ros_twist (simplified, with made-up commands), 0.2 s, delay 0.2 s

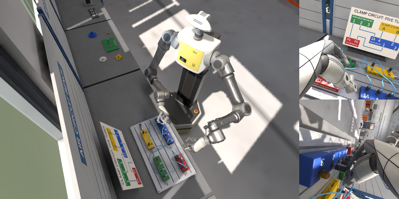R 614 115 95, 85 16 -51, -19 98 0, 0, tips 18 40 121, 20 57 124, 7 47 75, -11 44 66. L 671 364 218, 6 -71 -70, -100 -8 -1, 15, tips 16 -29 122, 18 -72 123, 7 -47 80, -11 -44 71. Base. Camera 1142 438 1406, -42 -35 -84, -64 76 0

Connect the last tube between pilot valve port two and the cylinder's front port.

right_twist: {linear: {x: -0.002, y: -0.003, z: 0.008}, angular: {x: 0.00, y: 0.00, z: 0.00}}
right_gripper: {position: 0.000}
right_thumb: {thumb_x: -0.004, thumb_y: 0.013, thumb_z: -0.009}
right_index: {index_x: -0.001, index_y: -0.010, index_z: -0.010}
right_middle: {middle_x: 0.000, middle_y: 0.000, middle_z: -0.005}
right_ring: {ring_x: 0.000, ring_y: -0.001, ring_z: -0.007}
left_twist: {linear: {x: -0.002, y: -0.001, z: 0.001}, angular: {x: 0.00, y: 0.00, z: 0.00}}
left_gripper: {position: 0.015}
left_thumb: {thumb_x: 0.000, thumb_y: 0.000, thumb_z: 0.000}
left_index: {index_x: 0.000, index_y: 0.000, index_z: 0.000}
left_middle: {middle_x: 0.000, middle_y: 0.000, middle_z: 0.000}
left_ring: {ring_x: 0.000, ring_y: 0.000, ring_z: 0.000}
cmd_vel: {linear: {x: 0.000, y: 0.000}, angular: {z: 0.00}}
